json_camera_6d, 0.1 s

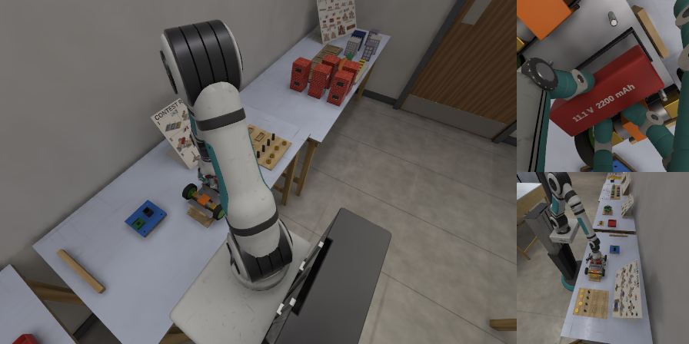R -178 31 919, 0 59 81, -57 67 -48, 35, tips 0 -26 145, 89 -29 145, 16 21 145, -15 21 145, -89 -29 145. Base. Camera 1735, 0 -59 -81
{"arm": {"position": [-0.178, 0.031, 0.919], "rotation": [0.824, 0.457, -0.334, -0.566, 0.670, -0.480], "gripper": 0.035, "thumb": [0.000, -0.026, 0.145], "index": [0.089, -0.029, 0.145], "middle": [0.016, 0.021, 0.145], "ring": [-0.015, 0.021, 0.145], "little": [-0.089, -0.029, 0.145]}, "base": [0.000, 0.000, 0.000]}

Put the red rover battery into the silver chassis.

{"arm": {"position": [-0.174, 0.040, 0.933], "rotation": [0.833, 0.446, -0.327, -0.553, 0.679, -0.483], "gripper": 0.021, "thumb": [0.000, -0.009, 0.135], "index": [0.089, -0.029, 0.146], "middle": [0.012, 0.008, 0.139], "ring": [-0.012, 0.009, 0.139], "little": [-0.090, -0.029, 0.145]}, "base": [0.000, 0.000, 0.000]}
